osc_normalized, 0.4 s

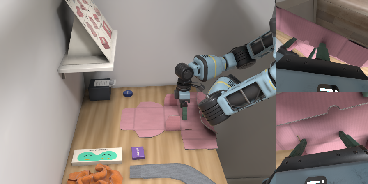R 493 -155 795, 1 0 -100, -33 94 0, 110. L 377 -97 826, 53 -9 -84, -31 90 -29, 0. Base. Camera 79 1449 1716, 34 -83 -44, -93 -35 -5

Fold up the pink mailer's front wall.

[0.000, 0.000, 0.000, 0.000, 0.000, 0.000, -1.00, -0.050, -0.013, 0.056, 0.005, 0.004, -0.009, 1.00, 0.000, 0.000, 0.000]
